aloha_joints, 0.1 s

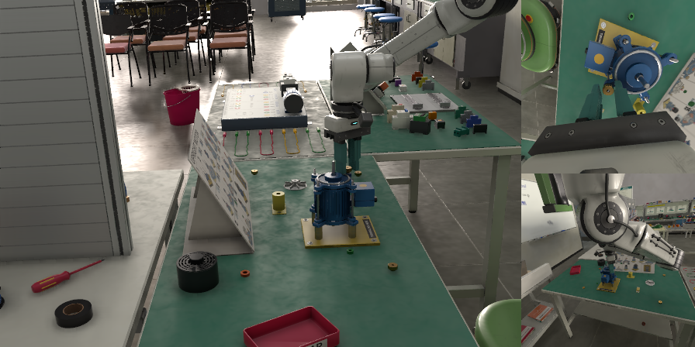R joints 51 58 -104 139 58 -105 150, 661 104 888, 0 1 -100, 88 47 0, 26. Torso joints 449. Base. Camera 866 1383 1369, 0 -93 -36, -100 2 -5
[0.885, 1.005, -1.820, 2.422, 1.018, -1.835, 2.617, 0.27, 0.449, 0.000, 0.000, 0.000]

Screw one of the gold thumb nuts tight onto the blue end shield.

[0.883, 1.014, -1.822, 2.425, 1.024, -1.828, 2.581, 0.36, 0.449, 0.000, 0.000, 0.000]
